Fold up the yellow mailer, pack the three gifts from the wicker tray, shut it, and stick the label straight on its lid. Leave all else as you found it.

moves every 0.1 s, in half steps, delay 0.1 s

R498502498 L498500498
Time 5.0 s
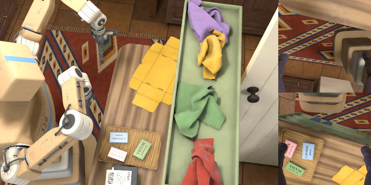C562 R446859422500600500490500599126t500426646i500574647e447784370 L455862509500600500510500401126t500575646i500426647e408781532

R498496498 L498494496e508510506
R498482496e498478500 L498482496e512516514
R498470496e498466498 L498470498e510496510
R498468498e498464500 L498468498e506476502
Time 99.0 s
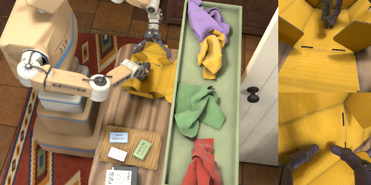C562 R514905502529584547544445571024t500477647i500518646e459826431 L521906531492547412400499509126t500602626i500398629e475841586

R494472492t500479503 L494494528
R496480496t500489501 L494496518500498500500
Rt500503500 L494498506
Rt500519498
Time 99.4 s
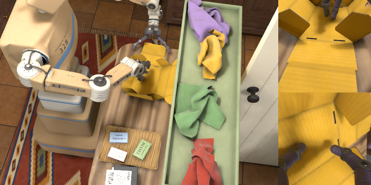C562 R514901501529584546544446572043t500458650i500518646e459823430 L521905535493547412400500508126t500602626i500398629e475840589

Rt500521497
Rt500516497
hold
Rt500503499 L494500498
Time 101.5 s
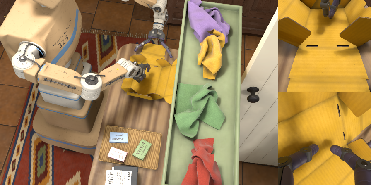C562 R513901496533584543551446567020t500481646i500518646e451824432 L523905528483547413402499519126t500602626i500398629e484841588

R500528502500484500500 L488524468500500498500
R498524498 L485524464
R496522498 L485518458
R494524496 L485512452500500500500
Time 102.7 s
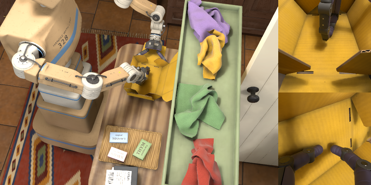C562 R513907496529584547543445572013t500489643i500518646e450827434 L519906512483547413402500519126t500602626i500398629e483843579

Rt500479507
R494516500t500477507
Rt500476507
Rt500475506 Lt500499501i500501501
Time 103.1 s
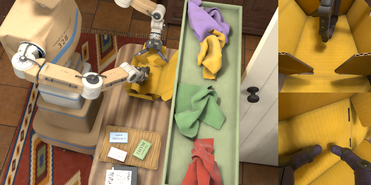C562 R513907496529584547543445572014t500487644i500518646e451827434 L518906512483547413402500520126t500602626i500398629e483843579

Rt500474506 L498494500t500495503i500507505
Rt500473506 L496490502
Rt500473506 L496488504t500496503i500507505
Rt500472506 L496490504t500496503i500506504
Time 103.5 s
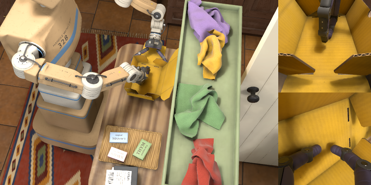C562 R513907496529583547543445572015t500486644i500518646e451827434 L518905513483547413402500520126t500598628i500402631e483842580

L496492504t500496504i500506505
L496494502t500495504i500507505
Rt500472506 Li500507504
Lt500496503i500508505
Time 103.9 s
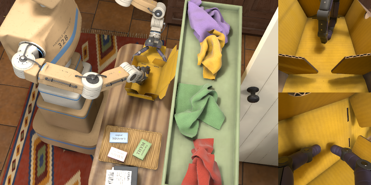C562 R513907497529583547543445571016t500485644i500518646e451827435 L518903513483547413402500520126t500595632i500405634e484842580

Rt500471506 Lt500495503i500509504
Lt500494504i500510505
Lt500493504i500511505
Rt500471506 Lt500490507i500514506
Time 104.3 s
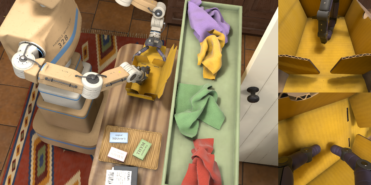C562 R513906497529583547543445571016t500485644i500518646e451827435 L518903514483547413402500520126t500591634i500411637e484842580

Lt500490506i500514506
Rt500470506 Lt500490506i500514506
Lt500491505i500514506
Lt500491505i500514506
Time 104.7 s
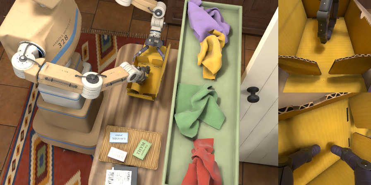C562 R513906497529583547543445571017t500485644i500518646e451827435 L518903514482547413402500520126t500585638i500418639e484841580

Rt500470506 Lt500491504i500516506
Lt500490505i500517507
Lt500476510i500531510
Rt500470506 Lt500476510i500531510
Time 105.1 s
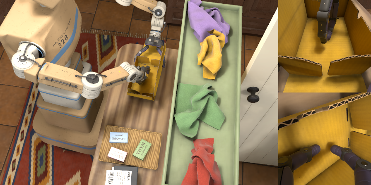C562 R513906497529583547543445571017t500484644i500518646e451827435 L518903514483547413402500520126t500580641i500424642e484841581

Lt500476509i500534510
R492522496t500468506i500502500 Lt500479507
R492494496t500456502i500513500 Lt500487505i500523508
R492450496t500453501 Lt500490504i500518507
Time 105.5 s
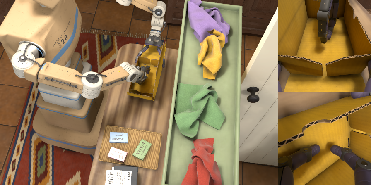C562 R513906497529583547543445572018t500484645i500518646e451827435 L518902514483547413402500520126t500576645i500424644e484841581

R492416494t500460498 Lt500488505i500521507
R496396498t500485497i500504500e502430482 Lt500481506i500531508
R496390498t500520500e502426488 Lt500483506i500529508
R496390494t500529501e494430490 Lt500484506i500527508
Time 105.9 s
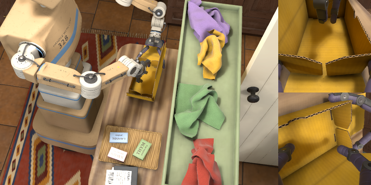C562 R513890496529584546543445572075t500438646i500530646e451816430 L519902513483547413402500520126t500577644i500423645e484841580

R490406472502496496500t500525500e485442464 Lt500485505
R483424442504490490500
R477442416504486486500 Lt500486505
R474460402504484484500 Li500526507
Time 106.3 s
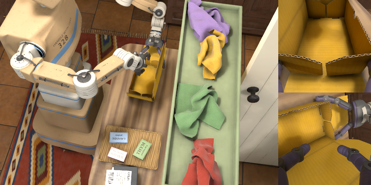C562 R511867487531581549537442573046t500468646i500530646e444803416 L519902513483547413402500520126t500576644i500423645e484841580

R472474396506482484500 Lt500487505
R472480394508484484500 Li500525507
R472490392510488486500e431508425 Lt500487505
R472504394516492490500e431516435 Lt500486505i500526507
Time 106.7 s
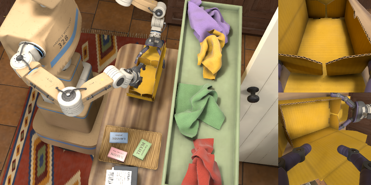C562 R506862468535576555523436573045t500468646i500530646e434804401 L519902513483547413402500520126t500577644i500423645e484841580

R472520398522496492500
R472534398524498494500 Li500527507
R479556420524498494500
R487586454522500496500 Lt500485506i500529508
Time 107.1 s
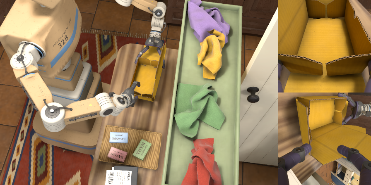C562 R500865446537565567515425564045t500468646i500530646e418810388 L519902513483547413402500520126t500577644i500424645e484841580

R496604484518500496500 Lt500484506i500530508
R500610502514500496500 Li500531508
R500580506508502498500
R498536506504502498500
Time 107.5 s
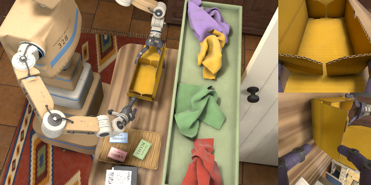C562 R499887440538553576512416552045t500468646i500530646e418827390 L519902513483547413402500520126t500578644i500424645e484841580

Lt500485506i500529508
R498502502
hold
R502500524 Lt500486505i500528508
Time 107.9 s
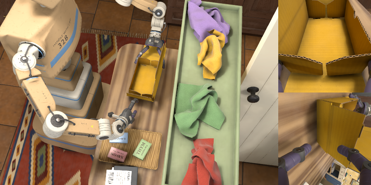C562 R499889440539551576512415551045t500468646i500530646e417828390 L519902513483547413402500520126t500578644i500424645e484841580

R509496558498502500500
R515492572 Lt500487505i500527508
R515490568500502500500e526498516 Li500526507
R511494556 Lt500488504
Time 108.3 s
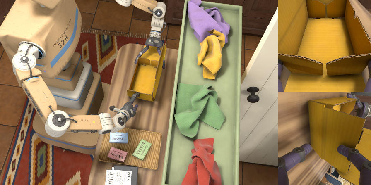C562 R501889450540552576512415552045t500468646i500530646e420829391 L519902513483547413402501520126t500578644i500424645e484841580

R507498540
R504500530 Lt500489504i500525507
R504502526496500500500 Lt500488505i500525507
R504506528490500502500 Li500526507
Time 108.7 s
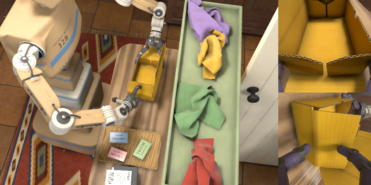C562 R504888459540552575513415551045t500468646i500530646e423829394 L519903513483547413402501520126t500578644i500424645e484841580

R506510530484500504500i500501501 Lt500487505
R504514528476500506500 Lt500487505
R502516522468500508500
R502516518464500509500 Lt500488505i500525507
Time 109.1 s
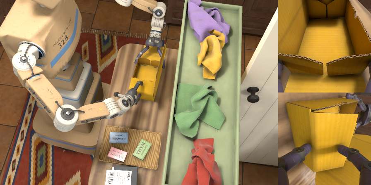C562 R505889465539561569515422561046t500469646i500531647e428827397 L519903513483547413402501520126t500578644i500424645e484841580

R502516518462500509500t500501500
R500518516462500511500
R500520514464500511500
R500522512464500509500i500500499
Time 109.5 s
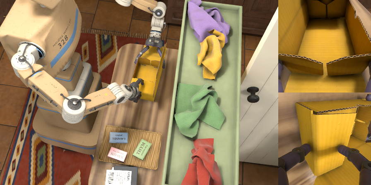C562 R506893467533582547520445581046t500468646i500531647e439818407 L519902513483547413402501520126t500579643i500424645e484841580

R498524510466500509500e543470563
R498524506472500508500t500502500
R498522504476500506500i500498500
R498518502484500504500t500505499i500491499
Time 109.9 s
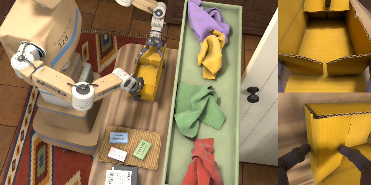C562 R506897468528592528523466591047t500468646i500532646e446814419 L519902513483547413402501520126t500579643i500424645e484841580

R498510502t500505499
Rt500505499i500491499
Rt500505499
hold
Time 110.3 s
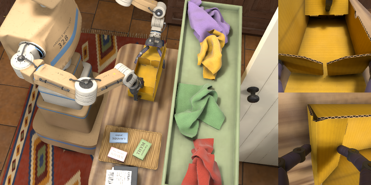C562 R506899468527593523523471593043t500470646i500529646e447814421 L519902513483547413402501520126t500579643i500424645e484841580

hold
Rt500504500i500495499 Li500526507
R498504500498500500500t500505500i500494499 Lt500491504i500518506
R496510502492502498500 Lt500497501i500505502
